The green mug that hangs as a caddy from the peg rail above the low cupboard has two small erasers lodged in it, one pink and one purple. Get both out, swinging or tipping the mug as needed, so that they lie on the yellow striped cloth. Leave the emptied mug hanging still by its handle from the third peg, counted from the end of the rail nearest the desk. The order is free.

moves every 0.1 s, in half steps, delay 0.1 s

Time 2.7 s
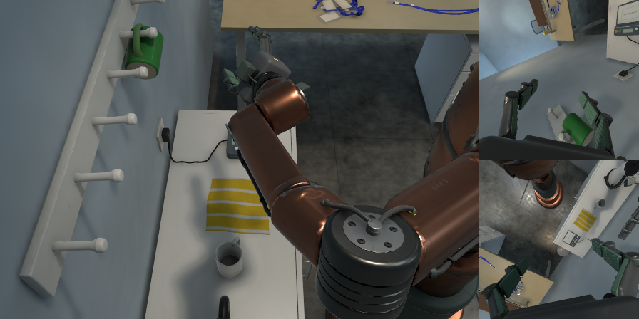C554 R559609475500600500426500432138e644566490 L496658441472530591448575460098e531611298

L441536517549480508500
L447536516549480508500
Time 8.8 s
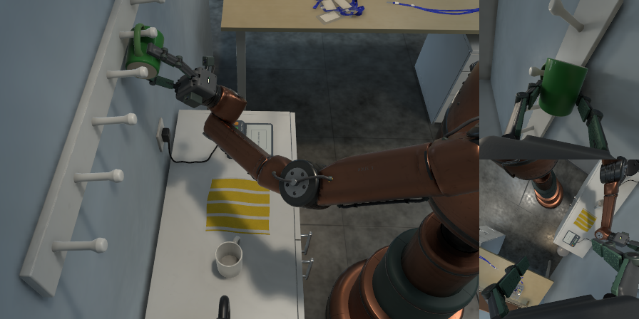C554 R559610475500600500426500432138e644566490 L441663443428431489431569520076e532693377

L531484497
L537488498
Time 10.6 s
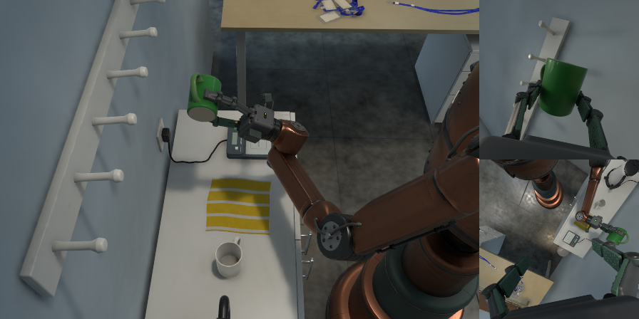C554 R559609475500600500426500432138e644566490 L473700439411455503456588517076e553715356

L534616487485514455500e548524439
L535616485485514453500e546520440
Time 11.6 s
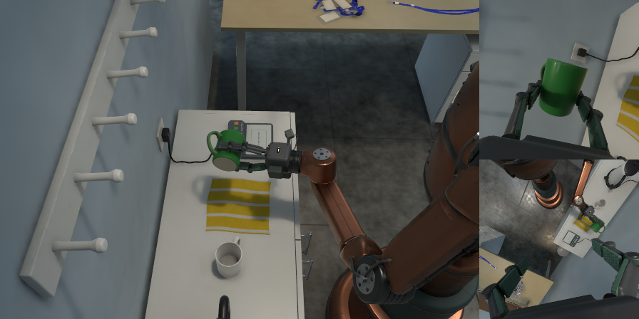C554 R559609475500600500426500432138e644566490 L487747433405520524520598499076e571722335

L530624492477510466500e426462484
L523628497471506477500e417464513
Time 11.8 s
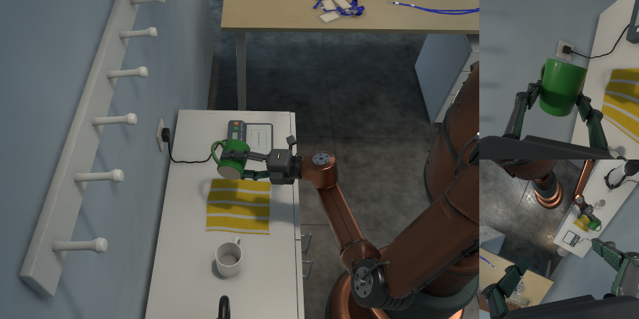C554 R559609475500600500426500432138e644566490 L490756433409531527531595494076e569721332

L514624500467504489500e423470541
L507614505466502499500e450488561
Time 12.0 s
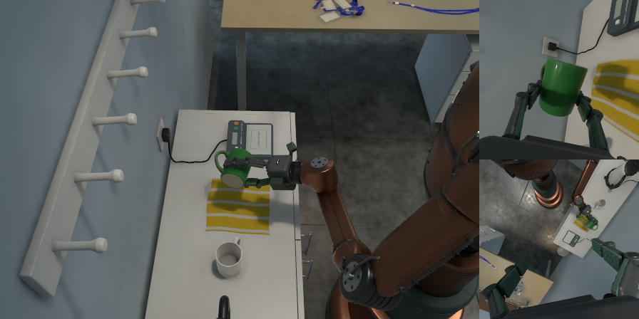C554 R559609475500600500426500432138e644566490 L492767433411539526536592486076e563718332

L503602507467500505500
L503580509473500506500
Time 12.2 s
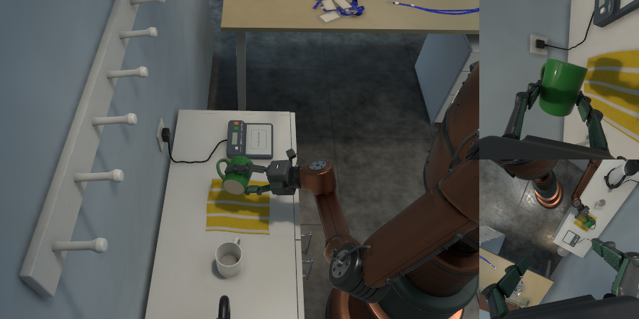C554 R559610475500600500426500432138e644566490 L492776433411541522536590477076e558716336

L505556507481500505500
L503530505488500502500
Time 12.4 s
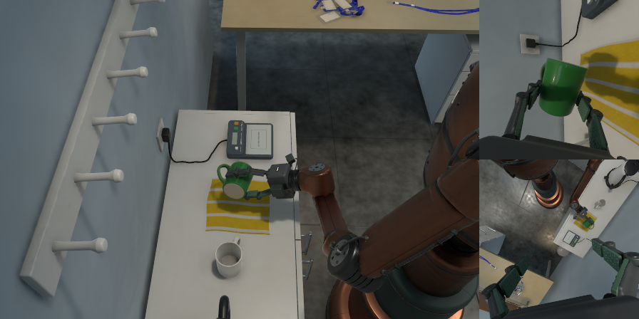C554 R559610475500600500426500432138e644566490 L492783434411541519534589470076e558717342

hold
L502504500498500500500
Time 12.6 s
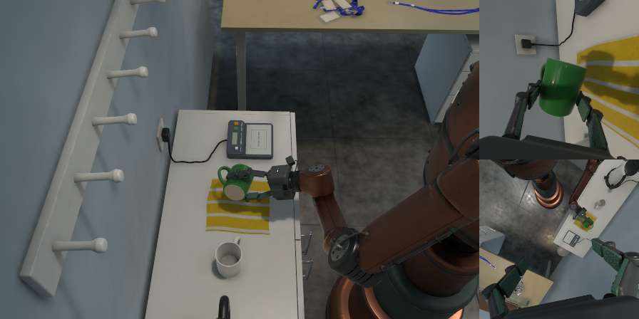C554 R559609475500600500426500432138e644566490 L492786434410541518533588467076e558718345

hold
hold
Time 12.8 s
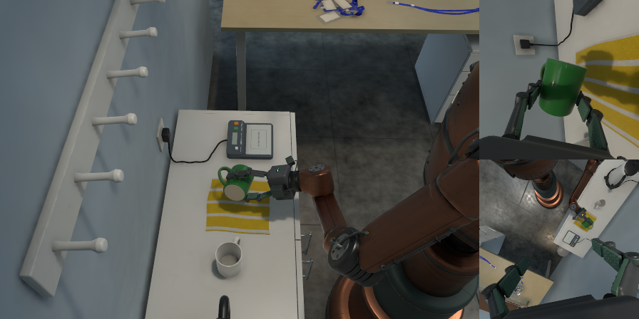C554 R559609475500600500426500432138e644566490 L492786434410541517534588466076e559718346

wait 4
L500500498
hold
hold
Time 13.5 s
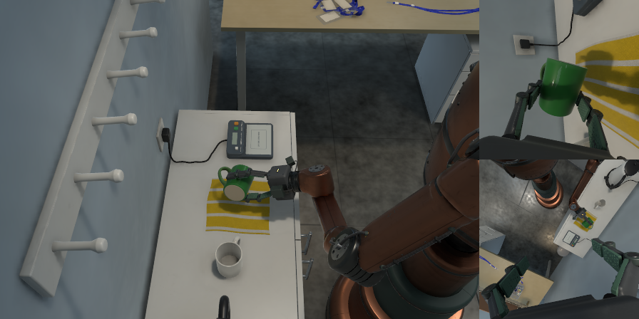C554 R559610475500600500426500432138e644566490 L492786434410541517534588467076e559718346

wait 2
L503502505494500501500
L507506509487500504500
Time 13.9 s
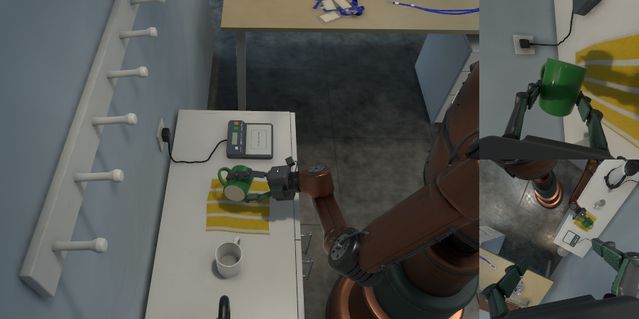C554 R559609475500600500426500432138e644566490 L492787434410541517534588467076e559718346

L511516518476500508500
L514524525468500511500e509504572
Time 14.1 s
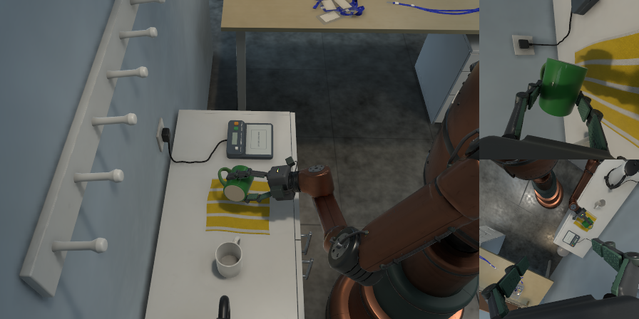C554 R559609475500600500426500432138e644566490 L493787434410541517533587464076e559718347

L517532531460500512500e493494596
L517532531455500513500e480482612
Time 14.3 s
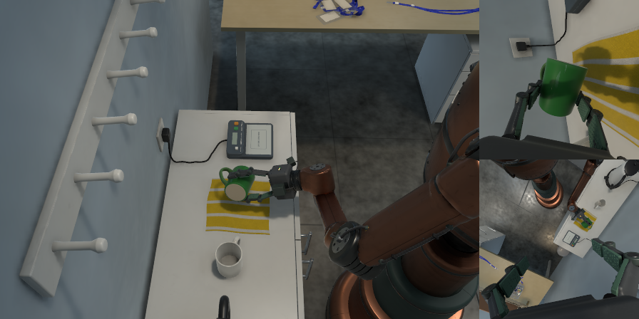C554 R559609475500600500426500432138e644566490 L494789436409539514530585458076e560719352

L512526524458498512500e477476606
L508518515464498511500e482476590
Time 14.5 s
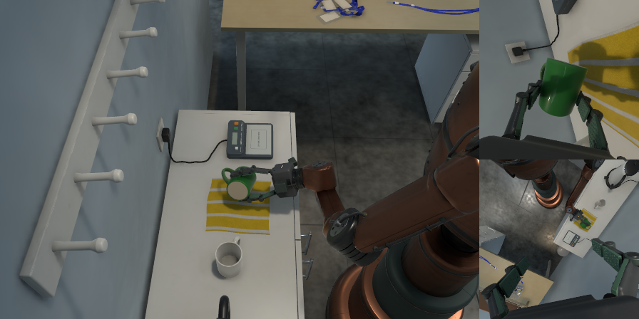C554 R559609475500600500426500432138e644566490 L495792439408537509527581448076e559718360

L502508502472498508500e482478562
L497502491479500505500e480480537
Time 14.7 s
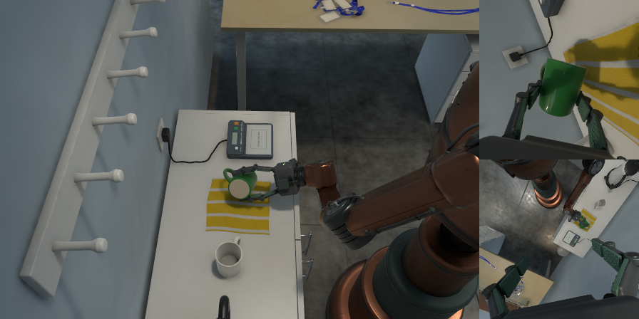C554 R559610475500600500426500432138e644566490 L496794440406534505524575439076e558716369

L495498483483500503500e475482520
L492496476485500504500e474482512
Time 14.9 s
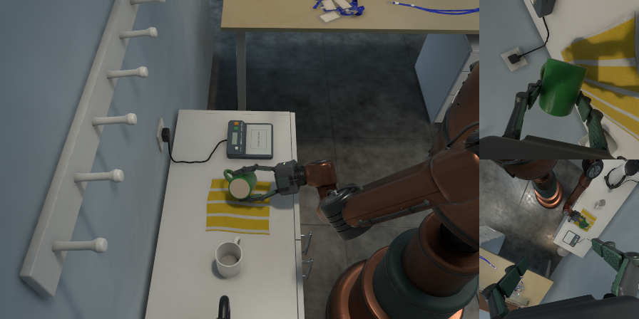C554 R559609475500600500426500432138e644566490 L496795440406533503523571434076e556715372

L492496474485498504500e474482510
L492496472485498506500e476482510
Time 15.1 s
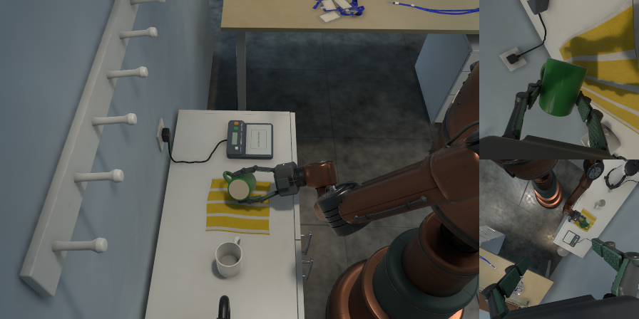C554 R559609475500600500426500432138e644566490 L496795438405532501522569431076e554713373

L492496472485498506500e478482513
L492496472485500506500e480484511
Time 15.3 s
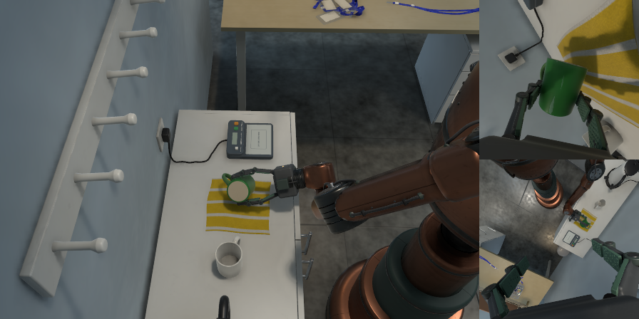C554 R559610475500600500426500432138e644566490 L495795436405531500522566428076e552712374

L492494474485500506500e480482511
L492494472483500503500e480484511
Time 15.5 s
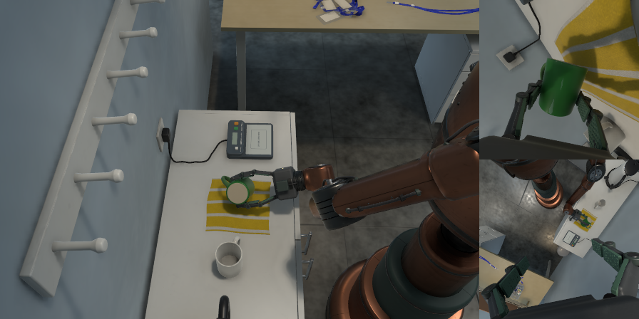C554 R559610475500600500426500432138e644566490 L494794434404529499520563425076e551711375

L492492472483498503500e478482511
L491488468483498505500e476480508
